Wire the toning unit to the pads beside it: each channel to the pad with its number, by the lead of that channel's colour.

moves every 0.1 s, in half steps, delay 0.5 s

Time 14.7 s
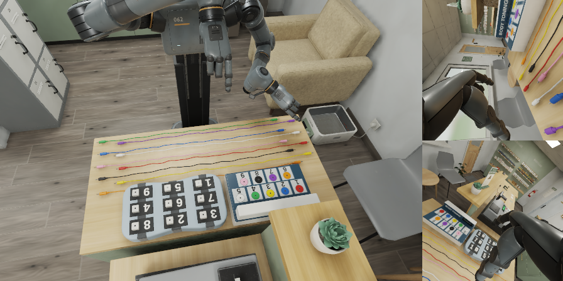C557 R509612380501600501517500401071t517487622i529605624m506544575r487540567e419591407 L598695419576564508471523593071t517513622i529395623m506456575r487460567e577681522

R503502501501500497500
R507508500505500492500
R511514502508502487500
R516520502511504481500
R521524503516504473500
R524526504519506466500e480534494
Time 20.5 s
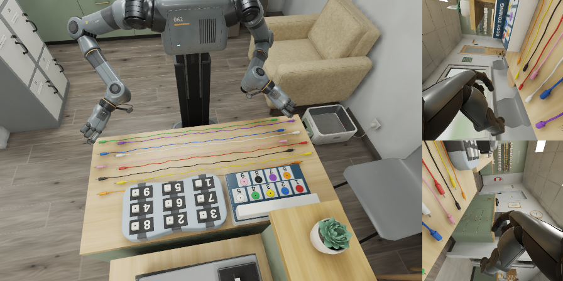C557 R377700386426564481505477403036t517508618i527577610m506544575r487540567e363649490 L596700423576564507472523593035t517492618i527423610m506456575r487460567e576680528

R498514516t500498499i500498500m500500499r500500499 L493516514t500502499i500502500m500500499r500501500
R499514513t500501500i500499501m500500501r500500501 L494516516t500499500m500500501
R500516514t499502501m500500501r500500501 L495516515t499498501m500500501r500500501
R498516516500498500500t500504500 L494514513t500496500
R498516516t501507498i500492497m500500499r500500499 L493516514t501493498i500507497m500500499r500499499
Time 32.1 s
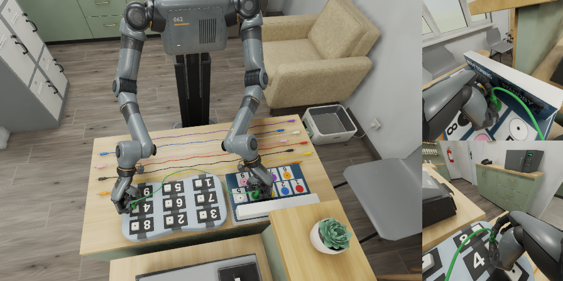C557 R433715314540584463423509437001t517533608i525556609m506545563r486543557e411682435 L551717327482589459404493529001t517467608i525444608m506455563r486457556e554675442

R502530499 L502528496
L503528498
R500524500
Lt506480488i499518488
L491508494t505484491i499517489
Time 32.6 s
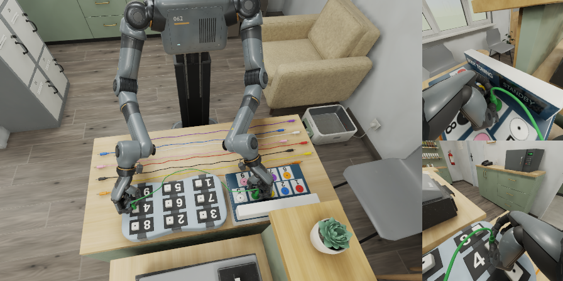C557 R433716314542582461424509436001t516534608i525556608m506545563r486543557e411682436 L551718327480587455404493529001t516467608i525445608m506455563r486457556e555676444

Lt501503504i500496504m500501512r501503510
R497522499 L491510494500502500500t501500503
R497516499 L496508498t503497499i500504498m500500508r500502507
R497510499 L500506500t504488494i499513492m500500499r500500499
R497508499 Lt505482488i498520486r500500497
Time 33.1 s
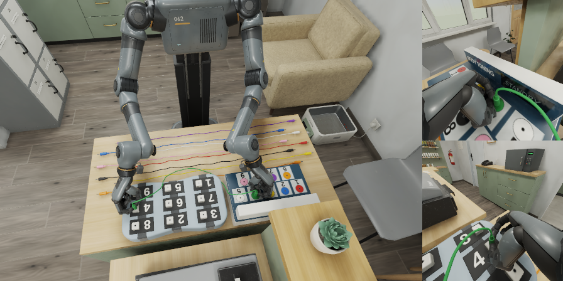C557 R433717314542582461424509436001t516533608i525556608m506545563r486543557e411682436 L553720328480587456404492528000t516458604i524450606m506455563r486457556e555676444

Lm500500497r500500497
R497508499 L499506498t506481488m500500497r500500497
Lt506481488i499518486m500500497r500500497
R499508498 L498506501m500500497r500500497
Rt505521488i499480485 Lm500500497r500499497
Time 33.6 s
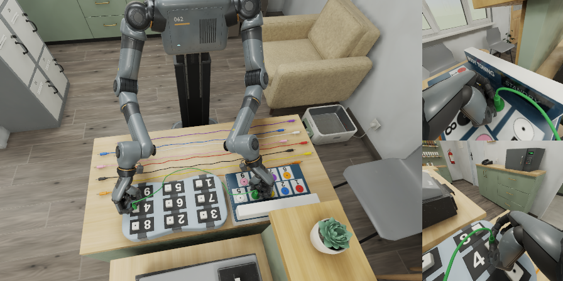C557 R433717314542582462424510436001t516533608i525556608m506545563r486543557e411682436 L553720328480587456404492529000t516457605i524449607m506456572r487460564e555677445

Rt505521489i499481486 Li499518486m500500497
Rt505520489 Lm500500497r500499498
R499502498 L499500498m500499498r500499499
Li499518486m500499498r500499499
Lt507485490r500499499
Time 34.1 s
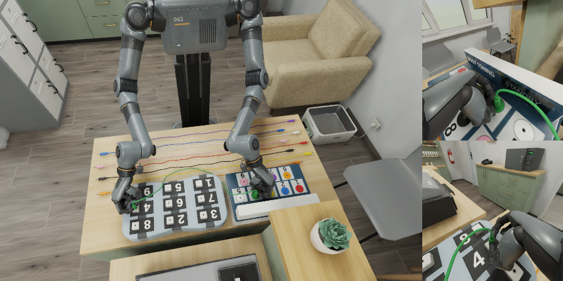C557 R433717314542582462423510436001t516533608i525556608m506545563r486543557e411682436 L553720328480587456404492528000t515455605i524451607m506456568r487460560e555677445

Lt506487492i499515487
hold
Lt505490493i499513489m500499499r500499499
Lt504494496i500508493m500499497r500499498
Lt503498499i500504497r500499498
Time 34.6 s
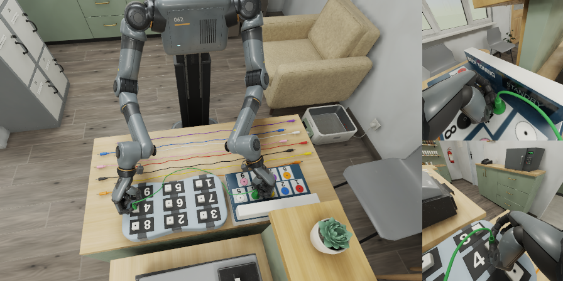C557 R433717314542582462423510436001t516533608i525556608m506545563r486543557e411682436 L554720328480588456404492528000t514449602i524456605m506455564r487458557e556677445

R499502498t505520490i499482487 L489500498t502502501i500501499m500499498r500499498
Lt500506503i500497502m500499498r500499498
Rt505519490 L491500497t500508504i500495504m500500501r500499500
R499502498t504515493i499486491r500500499 Li500496503m500502504r500501503
Rt504512494i499488492 Lm500502506r500501504
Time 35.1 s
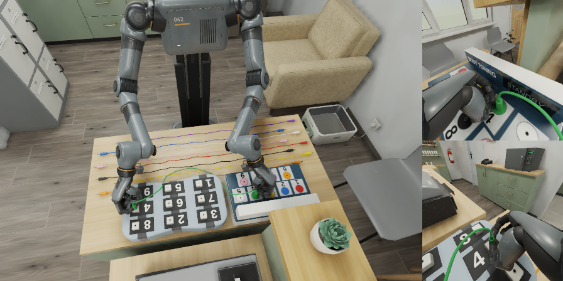C557 R433717314542582462423510436001t516533608i525556608m506545563r486543557e411682436 L554720328480588456404492528000t514447601i524457604m506454561r486457555e556677445

Rt503511495i499489493 Lt500506502i500497501m500501505r500502505
Rt504512494i499488492 L494500499m500500504
Rt503511495i499489493 Lr500501502
Rt503512494i499488492 Li500497501m500500502r500500501
Rt504515493i499486491r500500501 Lr500500501
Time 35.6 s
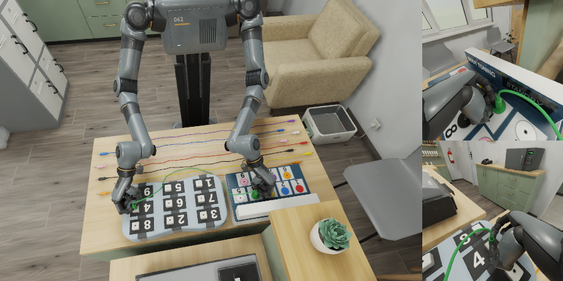C557 R433717314542582462423510436001t516533608i525556608m506545563r486543556e411682436 L554720328480588456404492528000t513451603i524454607m506455563r486457556e556677445

Rt504517492i499485490 Lt499504502
R500502500t505519490i499483488 Li500498501
Rt505520489i499482487 Lt500504502
Rt504518491i499484489 Lt500506502i500495502
R499502498t505520489i499482487 L501498502
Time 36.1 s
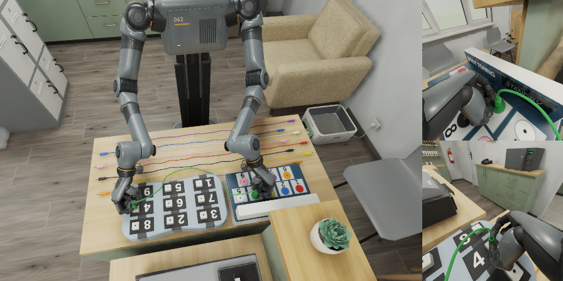C557 R433717314542582462423510436001t517533608i525556608m506545563r486543556e411682436 L553720328480587456404492529000t512453603i524452607m506456568r487459560e556677445

R499504498 L503496505t501500499i500501498m500500501r500500501
R499502498 L507492507t503489494i499511492m500501500
R499498498 L507490507t505482490i499517487m500500498r500500498
R499496498 L503492505t504486492i499513490m500500497
Rt504518491i499484489 Lt502502502i500499502m500500497
Rt504515492i499486490 Lt500512507i501487509m500500499
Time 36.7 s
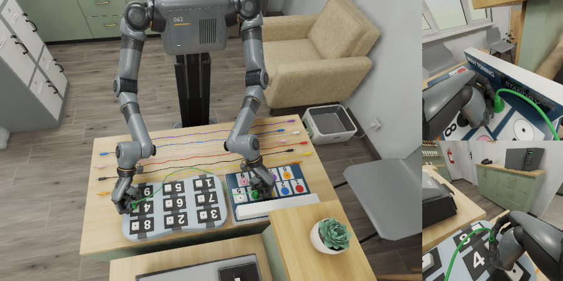C557 R433717314542582462423510437001t517533608i525556609m506545563r486543557e411682436 L553720328480587456405492529000t512458604i524447609m506456568r487459561e556677445

R499496498t504517491i499485489 L501500502t500512506m500501503r500500503
Rt505519490i499483488 Lm500500506r500501505
Lt500503501i500498501m500500505
R499500498t502510496i499491495 L497502499t501501500i500500499m500500503
R500508500t500499500i500500499 L493502500t502506501i501495500m500500502r500500502
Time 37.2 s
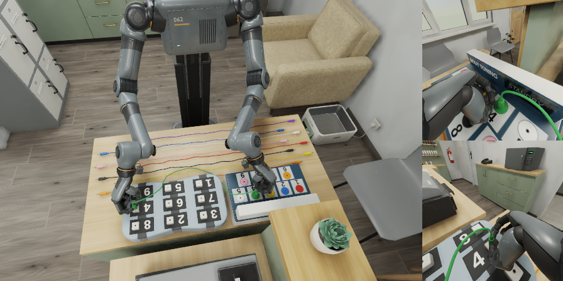C557 R433717314542582462423510437001t517533608i525556609m506545563r486543557e411682436 L554718330480587456405492529000t513449600i524458602m506456566r487459559e557678447

R500510500i500501500 L492502498t502512501i501489500m500500503r500500503
R500508500t500498500i500502500 Lt502512501i501488500m500500503
R500502500t500498500i500503500 L499500498t501508501
R500496500t500496500i500504500 L500496500t501503501i500497500
R495488503t501494500i501507500m500499505r500498504 L505488508
